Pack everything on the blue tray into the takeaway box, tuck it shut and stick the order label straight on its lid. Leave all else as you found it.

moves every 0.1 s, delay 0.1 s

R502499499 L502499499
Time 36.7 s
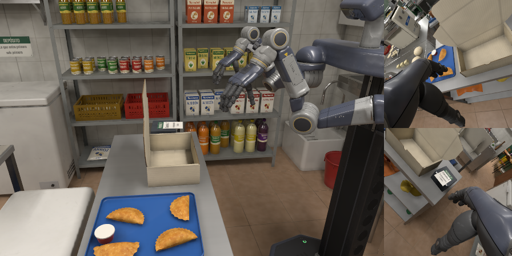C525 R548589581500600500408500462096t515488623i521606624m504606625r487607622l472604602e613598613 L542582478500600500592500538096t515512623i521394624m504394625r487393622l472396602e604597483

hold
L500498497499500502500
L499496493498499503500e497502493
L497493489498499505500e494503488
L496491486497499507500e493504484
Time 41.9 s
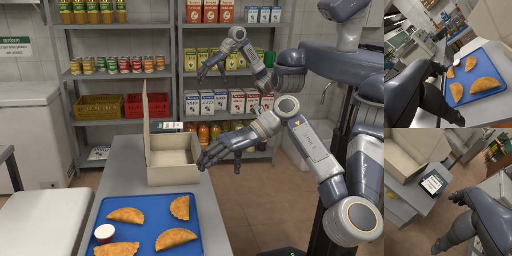C525 R526588573501600501403501477096t515488623i521606624m504606625r487607622l472604602e599598598 L517609419467594493592534522096t515512623i521394624m504394625r487393622l472396602e588610370

B552518468
L514493507500500501500 B546514474
B538510479
L492504496 B531508482
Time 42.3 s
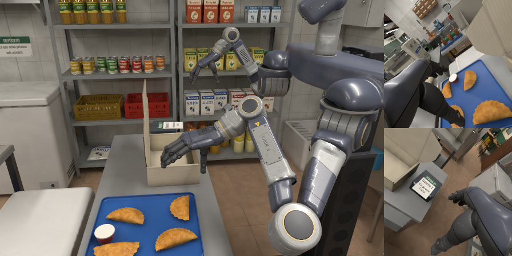C525 R520588574499600500401499487096t515488623i521606624m504606625r487607622l472604602e591599587 L496606422465594495593535512096t515512623i521394624m504394625r487393622l472396602e555609362

B524506487
B515504492
hold
hold
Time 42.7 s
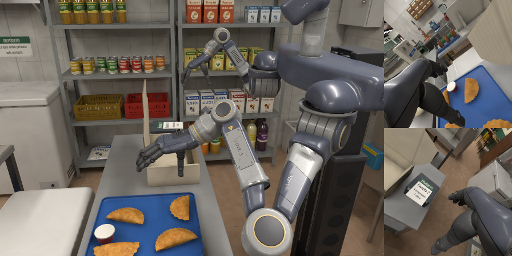C525 R510589571501600500400501490096t515488623i521606624m504606625r487607622l472604602e584598584 L481609420467594497594533509096t515512623i521394624m504394625r487393622l472396602e542610360

hold
hold
hold
hold
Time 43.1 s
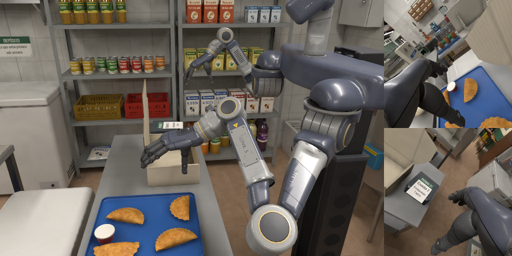C525 R513589573500600500400500490096t515488623i521606624m504606625r487607622l472604602e584598584 L484608421466594497593534509096t515512623i521394624m504394625r487393622l472396602e542610360

hold
hold
hold
hold
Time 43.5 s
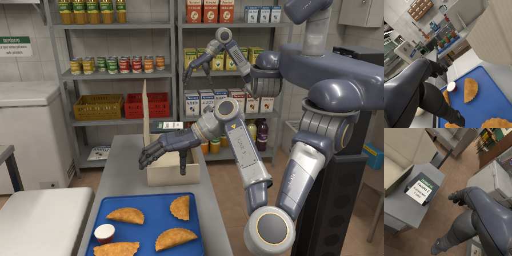C525 R512589572500600500400500490096t515488623i521606624m504606625r487607622l472604602e584598584 L483608421466594497594534509096t515512623i521394624m504394625r487393622l472396602e542610360

hold
Li501500500r500505501
Lm501500500r500528499l501515506
Li502500500m502500500r501560477l505546502
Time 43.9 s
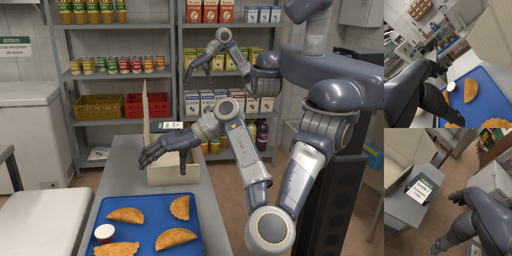C525 R512589572500600500400500490096t515488623i521606624m504606625r487607622l472604602e584598584 L483608421466594497594534509096t515512623i522394624m504394625r488397622l472396603e542610360

Lr502557452l507562477
Lr505530449l506545454
Ll504516459
Lr500500490l501500482
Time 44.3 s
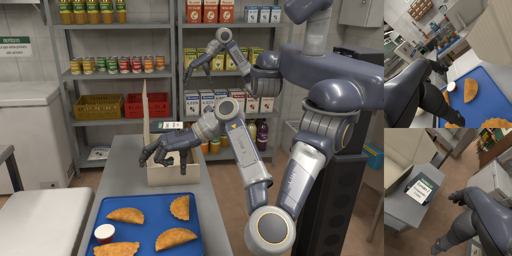C525 R512589572500600500400500490096t515488623i521606624m504606625r487607622l472604602e584598584 L483608421466594497594534509096t515512623i523394624m506394625r490460572l478463572e542610360

Ll501500496
L503506501500501497500t500494501i500510501m500507500r500500499l500499497
L509521504500503491500t500488501i500515501m500512500
L513534507501504486500t500488501i501512500m500512500
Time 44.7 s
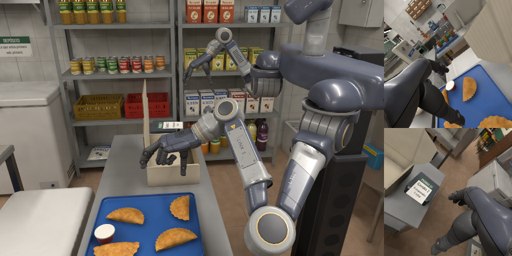C525 R512589572500600500400500490096t515488623i521606624m504606625r487607622l472604602e584598584 L484610422469595497595531508093t515508624i523401625m506398625r490460567l479461561e542610360

L514538507501504484500t500494500i501504500m500505500e508513503
L515538508501505484500t500495500i500502500m500505500e508511503
L515539508501505484500t500493500i500504500m500503500r500500499e508512504
L513533507501504486500t500498500i500501500m500501500r500500499
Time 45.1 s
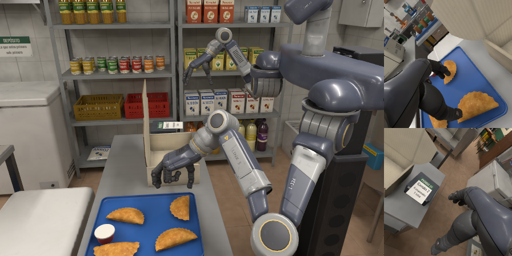C525 R512589572500600500400500490096t515488623i521606624m504606625r487607622l472604602e584598584 L491627425493600500600507501073t515498624i524410625m506408625r490460566l478461560e545616361

L507517503m500501500r500501500
L503504500500501498500t500501500r500500501
L501499499
hold
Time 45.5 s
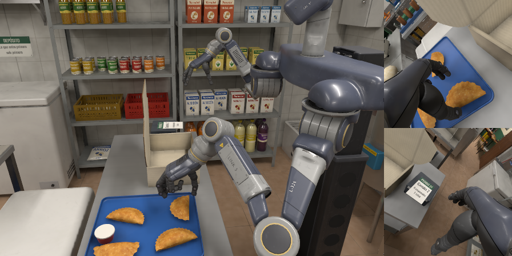C525 R512589572500600500400500490096t515488623i521606624m504606625r487607622l472604602e584598584 L494634427503600500600497498071t515496624i524411625m506409625r490460566l478461560e547619363

L501503499t500499500m500501500
L501514498
L501521498500499500500
L502521498
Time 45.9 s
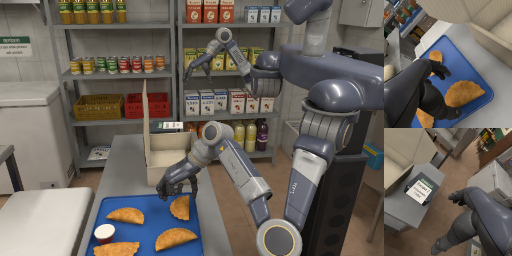C525 R512589572500600500400500490096t515488623i521606624m504606625r487607622l472604602e584598584 L494638427503600500600497499070t515496624i524411625m506410625r490460567l478461560e549621363

L502518499
L501517499e511505499
L501514499
L501507499
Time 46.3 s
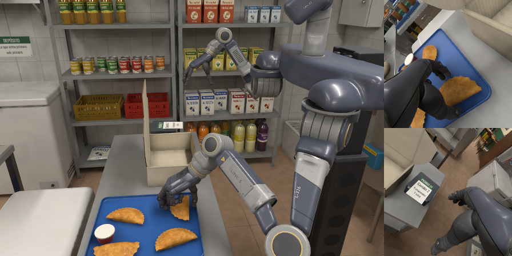C525 R512589572500600500400500490096t515488623i521606624m504606625r487607622l472604602e584598584 L494646426503600500600497499068t515494624i524411625m506410625r490460567l478461560e554624363

Lt500502500
Li500501500m501500501
Lt500503500
Lt500496500i500505500m500505501
Li500505500
Li500505500m500505500
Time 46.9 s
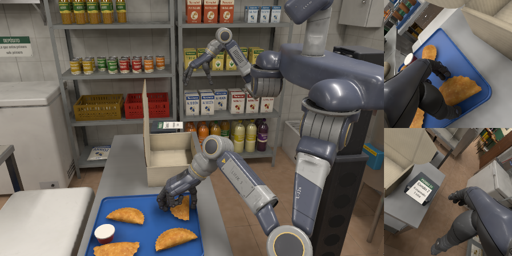C525 R512589572500600500400500490096t515488623i521606624m504606625r487607622l472604602e584598584 L493646426502600500600498499067t515494625i524412625m506411625r490460567l478461560e555625363

Lt500496500i500505500
Lt500496500i500505500m500505500
Lt500496500m500505500
Lt500496500i500505500m500505500
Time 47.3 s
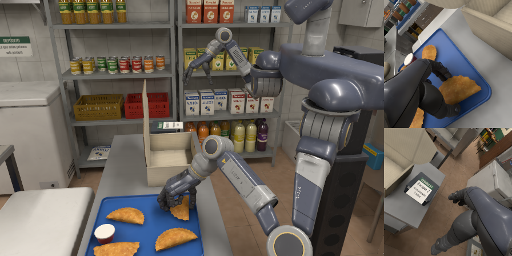C525 R512589572500600500400500490096t515488623i521606624m504606625r487607622l472604602e584598584 L493646426502600500600498499058t515489624i524417625m506415625r490460567l478461560e556625363

Lt500496500i500505500m500505500
Lt500501500m500505500
Lm500499500
Lt500496500i499501500m500501500r500500499
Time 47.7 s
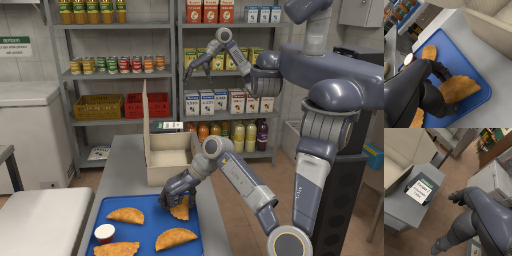C525 R512589572500600500400500490096t515488623i521606624m504606625r487607622l472604602e584598584 L493646426502600500600498499053t515488625i524418625m506420625r490460567l478461560e556625363

Lt500490499i499503500m500502500r500500497l501500498
Lt500487499i499505500m500505500
Li499506500r500500497l501500497
L502496499i499508500m500507499r500500497
L502482500t500490499m500508499r500500497l501500498
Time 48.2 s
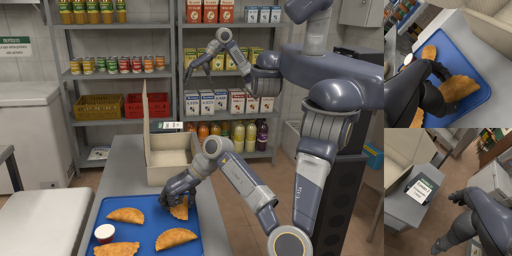C525 R512589572500600500400500490096t515488623i521606624m504606625r487607622l472604602e584598584 L494646426502600500600498499050t515484624i524418625m506419625r490460564l479461557e556625363

L500466504i500507499r500500497l500500498
L498458512500499500500t501489498m500506499r500500497l500500498e462478508
L497459521e455475515
L496465529500498500500t501488498i500505500m500505499r500499497l500499498e455476524
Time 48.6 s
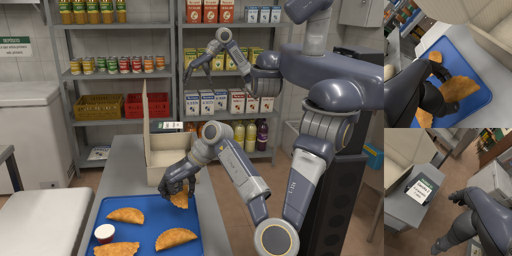C525 R512589572500600500400500490096t515488623i521606624m504606625r487607622l472604602e584598584 L493634429503600500600497500048t515485625i524421625m506421625r490460560l479460554e545619365

L494473535e459478531
L493484541500498500500e464482536
L492493545500498500500r500499499l500499498e470486539
L492498548e475488541
